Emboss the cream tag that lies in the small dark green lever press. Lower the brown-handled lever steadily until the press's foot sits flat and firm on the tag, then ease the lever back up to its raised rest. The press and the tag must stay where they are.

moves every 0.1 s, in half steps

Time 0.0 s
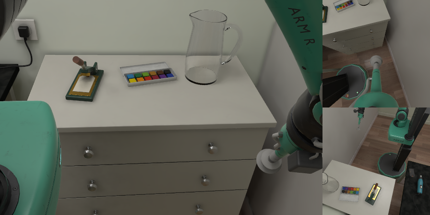C537 R553601347506587550600499491040e492487306

R499498497
R492498503499500497500
R481498513497498492500
R467498529494494489500
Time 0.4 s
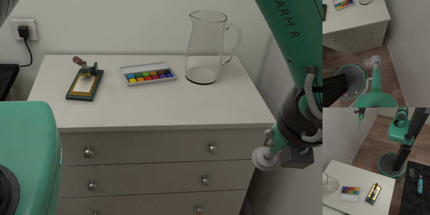C537 R551601349508587548600495492040e490486307

R451498546493492486500
R434498558492486483500
R425498565491482481500
R421496570491480481500
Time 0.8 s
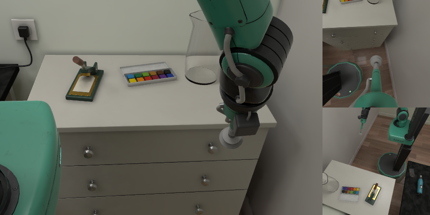C537 R536601362515589544598481504040e479481313

R415496572491480481500
R417494572493478482500
R418494571492476483500
R418494571494476484500
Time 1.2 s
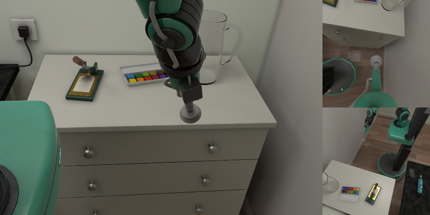C537 R518601379521589540592468522040e467478317

R419494573495476487500
R428494564496478489500
R440494552497480492500
R449492545500484496500
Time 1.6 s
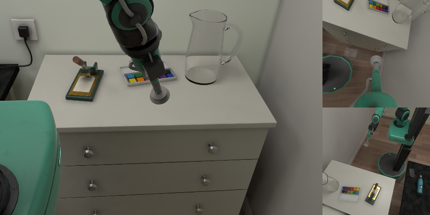C537 R503600392522589541584462538040e462477322

R446492548500484496500
R431492561502478495500
R420492571504474495500
R416490574506474496500
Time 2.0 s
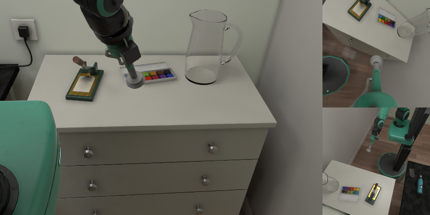C537 R488599405518587546576458550040e458478326

R415492573508476497500
R414492575510476498500
R414494575510476498500
R416494576510476498500
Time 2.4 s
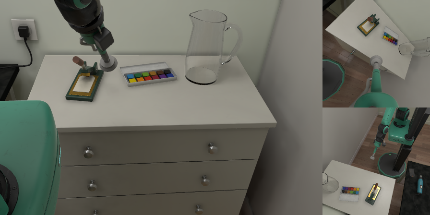C537 R470599421511584554564453560040e454480333

R416496576509478500500
R417498577508480501500
R418500580508482501500
R422504581508482501500
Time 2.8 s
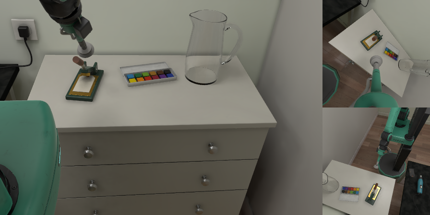C537 R453600439503581559555449566040e450485343

R428510577508484501500
R443516569506488501500
R459518558506492501500
R478518539
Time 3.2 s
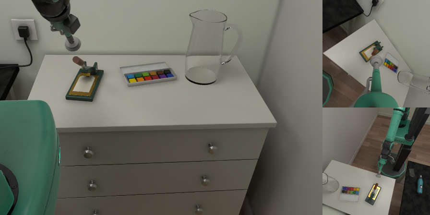C537 R443603452499579562550447569040e446492354

R490512522504498502500
hold
R500500500
hold
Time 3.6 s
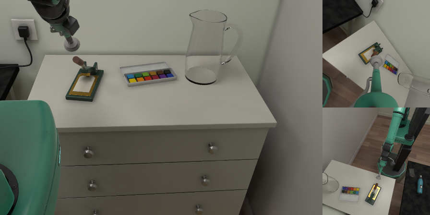C537 R442605455498578563550446568040e446495356

hold
R498504505495498502500
R498512514487500501500
R501526527479500497500
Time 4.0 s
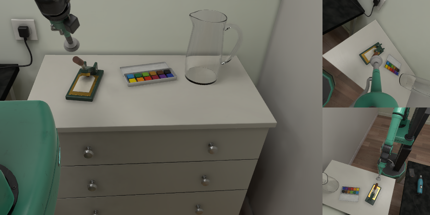C537 R441607458498582557550451572040e446497358

R502536536475500497500
R497542536472500499500
R498546530474500499500
R498542519482500501500
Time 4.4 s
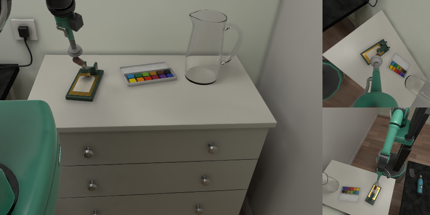C537 R441616465499591542549464579040e445510369

R501534513491500500500
R502530510
R501532507500500500500
R501532503
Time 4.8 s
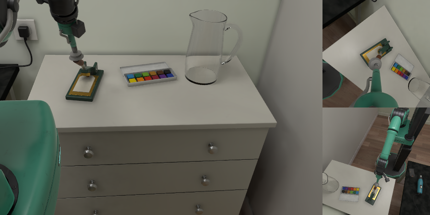C537 R441624468499593537549468581040e445518373

R499530497
R499530493
R498534484
R499538478
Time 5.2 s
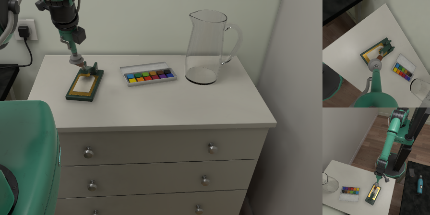C537 R441628467499593538549467581040e445520374

R497540477
R497542477
R497542477
R499542478
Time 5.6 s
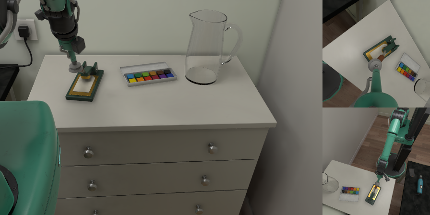C537 R440633463499592538549467581040e445521375

R498542479
R498544479
R498546479498498499500
R497546481
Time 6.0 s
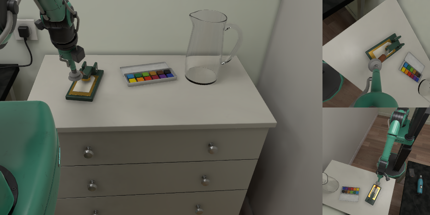C537 R440639460499593538549468581040e444522375

R497544481
R498540484
R499534488
R498528490
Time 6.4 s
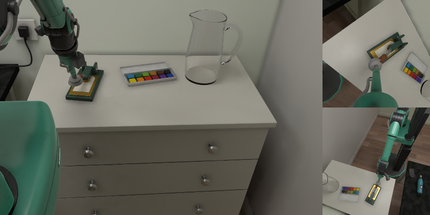C537 R440642459499592538548467581040e444524376

hold
hold
R499534487
R499542487
R498550484
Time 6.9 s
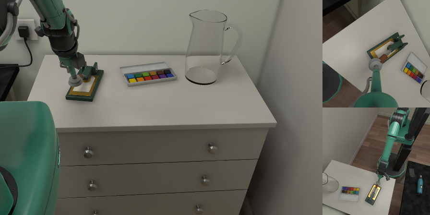C537 R440642459498592539548467581040e444524376

R499556482
R499558482
hold
hold
R498554479
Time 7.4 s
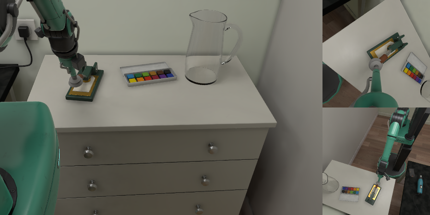C537 R440643459498592540548466581040e444525376

R499548482
R498542484
R499532487
R499522488
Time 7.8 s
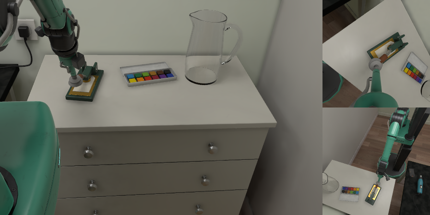C537 R440642459498592538548467581040e444524376

R499512493
R499504497
R499494502
R499490506
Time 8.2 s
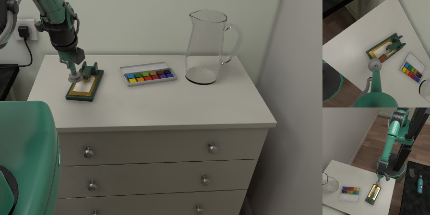C537 R440639460499593538548468581040e444523375

R500492504
R499492506
R499492506
R501492507
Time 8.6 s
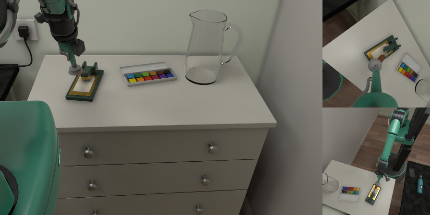C537 R440634463499593537548468581040e444521375

R500492509500502500500
R500492509
R500494509
R500494509
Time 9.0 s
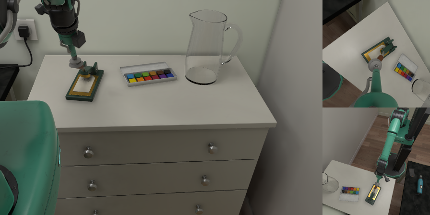C537 R440629466499593538549468581040e445521374

R500492509
R499490506
R501488503
R499486497
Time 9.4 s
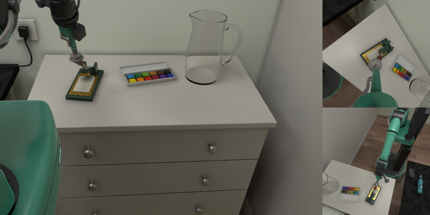C537 R441625468499593537549468581040e445520374

R500474496
R500466491
R499456487506500501500
R500446480513500501500
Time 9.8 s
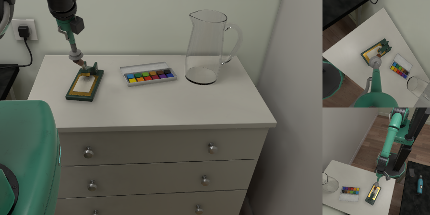C537 R440618466499592540549466580040e445514371

R501434468520500500500
R503430460524500500500
R504432458526500501500
R504444462525500503500
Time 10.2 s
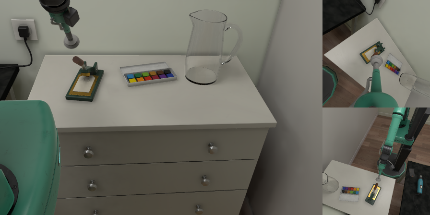C537 R441604458498583556549452573040e445498359

R503460473520500500500
R502476481513500499500
R500488491506500501500
hold
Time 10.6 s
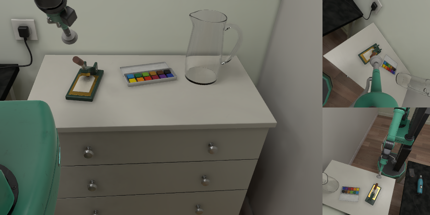C537 R441599455498578563549446568040e445492353

hold
hold
R502498496
hold
hold
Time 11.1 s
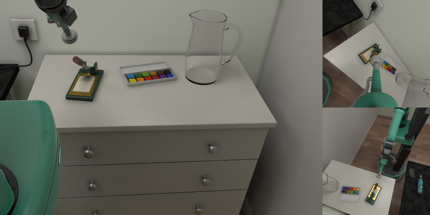C537 R441599454498578563549446569040e445492353

hold
hold
hold
hold
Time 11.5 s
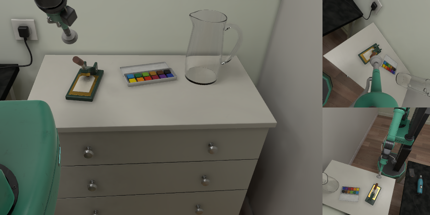C537 R441599454498578563549446569040e445492353

hold
hold
hold
hold
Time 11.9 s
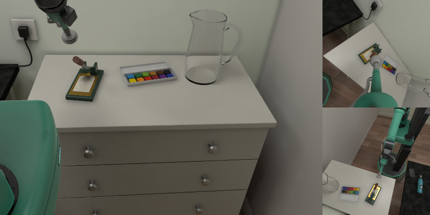C537 R441599454498578563549446569040e445492353

done
